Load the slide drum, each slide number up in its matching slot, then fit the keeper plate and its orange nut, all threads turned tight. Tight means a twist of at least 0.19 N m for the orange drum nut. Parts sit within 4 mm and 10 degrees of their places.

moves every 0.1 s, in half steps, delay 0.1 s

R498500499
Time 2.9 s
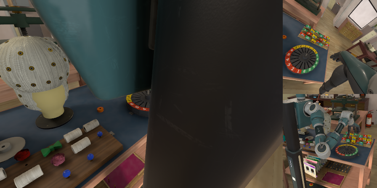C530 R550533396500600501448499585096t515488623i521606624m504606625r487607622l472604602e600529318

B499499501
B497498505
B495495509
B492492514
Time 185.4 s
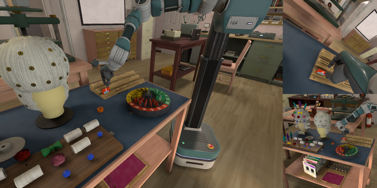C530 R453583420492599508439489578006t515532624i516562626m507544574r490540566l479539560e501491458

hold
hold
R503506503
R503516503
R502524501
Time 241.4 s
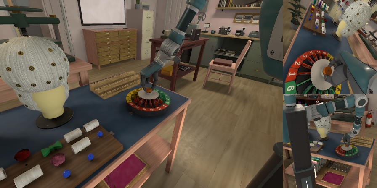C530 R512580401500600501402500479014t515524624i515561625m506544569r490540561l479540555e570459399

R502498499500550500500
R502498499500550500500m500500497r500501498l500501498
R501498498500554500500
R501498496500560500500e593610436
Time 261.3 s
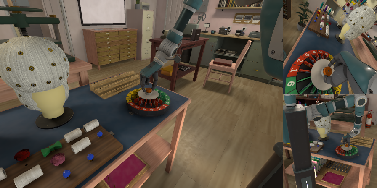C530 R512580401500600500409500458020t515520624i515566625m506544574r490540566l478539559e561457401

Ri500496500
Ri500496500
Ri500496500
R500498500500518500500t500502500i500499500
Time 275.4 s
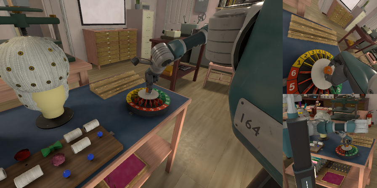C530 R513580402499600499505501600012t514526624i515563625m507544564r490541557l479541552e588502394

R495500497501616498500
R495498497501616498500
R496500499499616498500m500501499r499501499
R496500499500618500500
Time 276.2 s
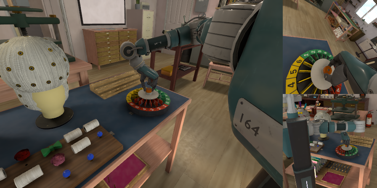C530 R513580401501600499598499482013t516526624i516563626m507545562r490542556l478542551e564511403

R496500501501618502500
R496500501502618501500
R496500501502618501500
R498500501502618501500t502519495
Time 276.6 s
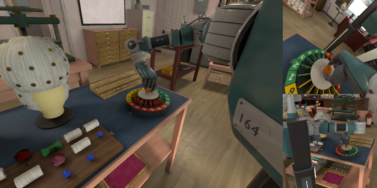C530 R513580400500600499551499414013t516526624i519563626m507545562r490543556l478542551e571511401

R499500502500608500500t501509498i499489497
R498500501500594500500t500501500i500501500
R500500500501564502500t501500500
R500500500502528501500t500499500i501502500
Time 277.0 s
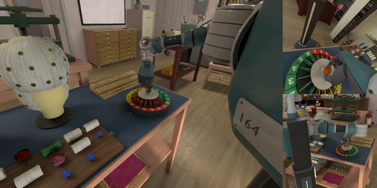C530 R513580401500600499484499401016t515524624i519565626m507545562r490543556l478542551e583511396

Rt501499500i501502500
R499500498500500500500t501497500i500503500
Rt501492500i499511500m500499505r500499502l500499503
Rt499493500i497509500m500499506r500498506
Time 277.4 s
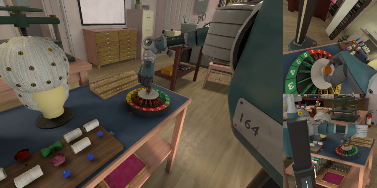C530 R512580401500600499484499401020t516521624i519569626m507545563r490543556l478541552e584511396

Rt499497500r500499505l501498506
Ri497501499m499500506r500499503
R499500498500480500500m499500505r500498504l500500503
R499500498502446499500m499499505l500500502
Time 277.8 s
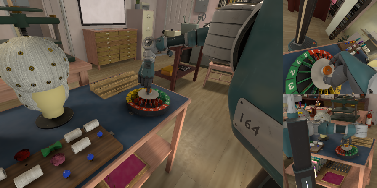C530 R513580401500600499489499401026t515518624i515575625m506544571r490540562l479539557e583511396

R500500500502416499500r500499503l500500502e435494527
R500498500500396500500r500500502
R500498500500388500500e429494523
R499500498501384498500r500501501
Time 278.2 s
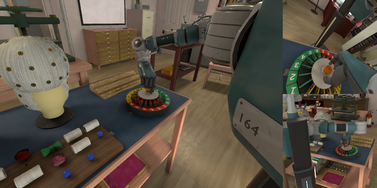C530 R513580401499600499557500417026t515518624i515575625m506543574r490539565l478539559e570509401

R499500498502384499500r500501501e454490512
R499498498502384499500
R500498500502384499500e481492507
R500498500499384498500
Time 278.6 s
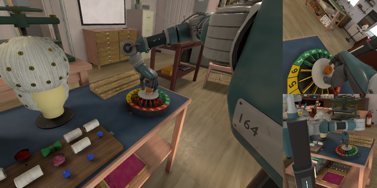C530 R513580401500600500599500489026t515518624i515575625m506543574r490540566l478539559e563507403

R500500500499386498500e510494499
R499500498500386500500
R499500498501386502500
R499498498502384499500e556472483
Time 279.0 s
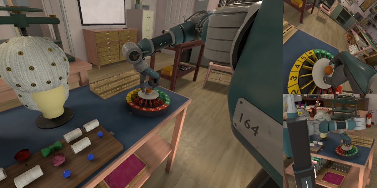C530 R513580402500600499574500567026t515518624i515575625m506543574r490540566l478539559e568503402

R498498499502384499500
R498498499501384502500
R499498498501384502500e593442451
R499498498501384502500
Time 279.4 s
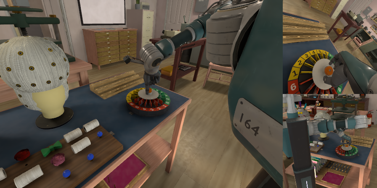C530 R512580402500600500497500600026t515518624i515575625m506543574r490540566l478539559e584493395

R499498498501386502500e571436440
R499498498501388502500
R499500498500392500500e523438463
R502500499500394500500e492442479
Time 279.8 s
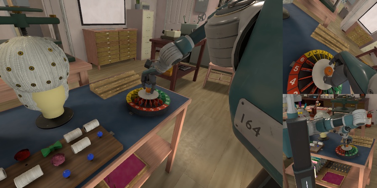C530 R512580401501600500424501565026t515518624i515575625m506543574r490540566l478539559e594479385

R500498500499398502500
R499496502499406504500
R496500501499412502500t500501500e380434525
R500500500498416501500t500505500i500496500e375456527
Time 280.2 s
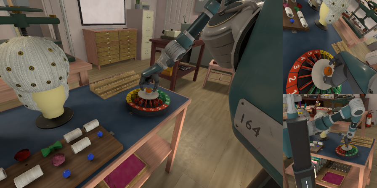C530 R512580401500600501400500499026t515518624i515575625m506543574r490540566l478539559e577464386

R499500498498420501500e376472524
R501500496498442501500t500505500e405488517
R501500496498474501500t500504500i500496500
R499498498501494502500t500499500i500496500
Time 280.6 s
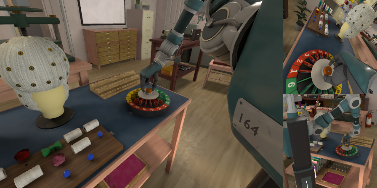C530 R512580401500600500409500459020t516522625i515572625m506543574r490540566l478539559e558459389

Rt499499500
Ri500496500
Ri499496500
hold
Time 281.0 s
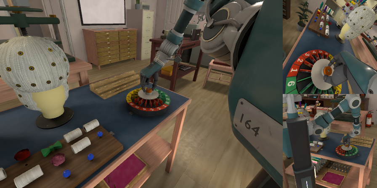C530 R512580401500600500409500458019t515521625i515567625m506543574r490540566l478539559e558459389

Ri500496500
Ri501495500
R499500498500502500500
R499500498500526500500t500504499i500498499
R500498500500558500500t501512498i501491497m500501499r500500498l501500499
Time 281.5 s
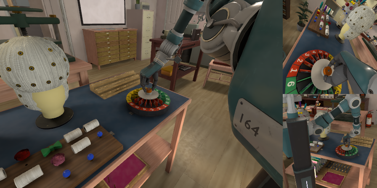C530 R511580401500600500408500461017t515521625i516564626m506543574r490540566l478539559e560459389

R500498500500568500500t502518496i502487495m501500497r500500497l501500497
R499498498500560500500t502519496i502485495
R500498500502552499500i502484495m500500497r500500497
R499498498502548499500t502518496m500500497r500500497l501500498
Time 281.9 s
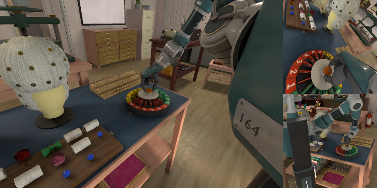C530 R512580401500600500401500510015t515523624i516563625m507543571r490540563l479540556e578464386

R499498496500550500500t502519495m500500497l501501498e615586482
R499498498500558500500i503483494m500500497r500500497l500500498e602602479
R499500498500564500500t504520495i503480493m500500497l500500498e573594485
R499498498500566500500t504522494i503478492m500500497r500501497l500500498
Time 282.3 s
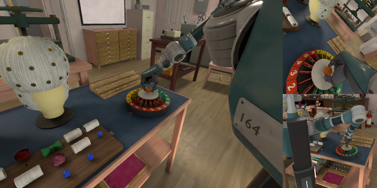C530 R512580401500600500410500544014t514524624i516563625m507544568r490540560l479540554e600484382

R498498499499578498500m500500497l500501498e522586507
R498500499501594498500t506522494m500500497r500501498l500501498
R498500501501606498500m500501498r500501498e456588547
R500498500499612498500
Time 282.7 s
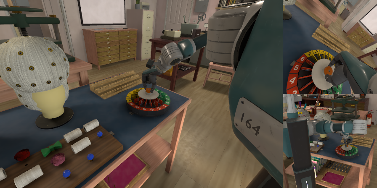C530 R512581401499600500452500588013t510526624i515563625m507544564r490541557l478541552e600503386

R499498498499616498500t510521494m500501499r499501499l500501499e408562566
R499498498501616498500e385526567
R499498498501616498500
R501498496499618496500t512521494i504480492r500502499
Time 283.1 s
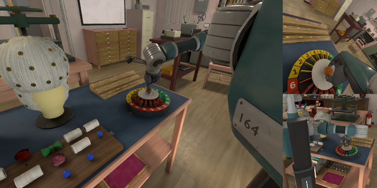C530 R512581402499600500533501594013t509526624i515562625m507545563r490542556l478542551e579510398

R500498494499602496500
R501498498500480500500t518520494e515498494
R499498498
Rt520520494
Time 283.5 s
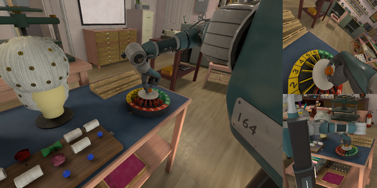C530 R513580402499600500556501583012t509526624i518562625m507545563r490543556l478542551e577511399

hold
hold
Rt511516496i500484494
R496496499t504505499i500495498e495486503
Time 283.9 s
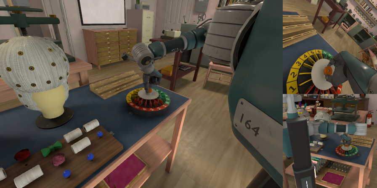C530 R513580402499600500554501584012t511526624i518562625m507545563r490543556l478542551e577511399

Rt500499500i500501500e491480504
R498494499t501499500i501501500
R499488498t501498500i501501500e501486502
R501478498t501498500i501501500e502484501
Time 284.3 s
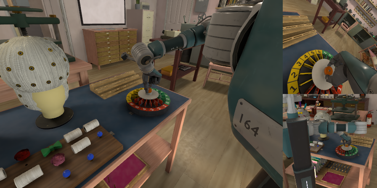C530 R512580402499600500554501584015t511524624i518565625m507545563r490543556l478542551e576508399

R501458496t501495500i500506500m500500502r500499501l500499501
R502436493t502492500i498511500m500499506r500499502e509462494
R508414477t503494500i497510500r500498506l501498505e511438493
R516402459m500500506r500499504l501499504e513432488
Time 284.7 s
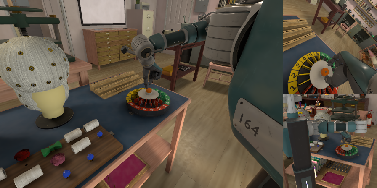C530 R513569401499600500554501584025t512518624i518572625m507544566r490542557l478541552e577500398

R521414447t502499501m500500506r500498507l501499506e517436485
R521436447i499501500e513446486
R515460461r500499505l500499504e506462490
R505482480m499500502r500500502l500500502e503478495
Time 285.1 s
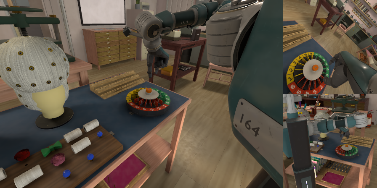C530 R517552391499600501554500584029t514516625i516576625m507544573r490540564l479539558e580489396

Rl500500501
hold
hold
hold
